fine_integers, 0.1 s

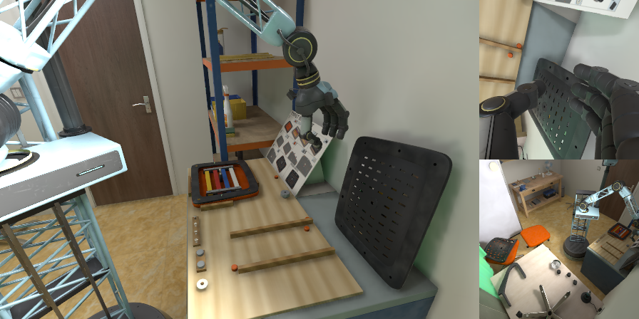R 543 684 326, 19 34 -92, 33 86 38, 38, tips 0 -32 176, 30 30 178, 0 29 178, -30 30 178. Base. Camera 798 -8 588, -60 68 -43, 77 64 -5
54277,68351,32553,5488,29062,5642,3791,0,-3197,17564,3034,2968,17801,0,2924,17779,-3034,2955,17806,0,0,0

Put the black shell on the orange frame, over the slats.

59390,68223,34255,6921,28624,6213,3805,0,-3225,17533,3034,2994,17796,0,2940,17772,-3034,2907,17811,3,3,-1
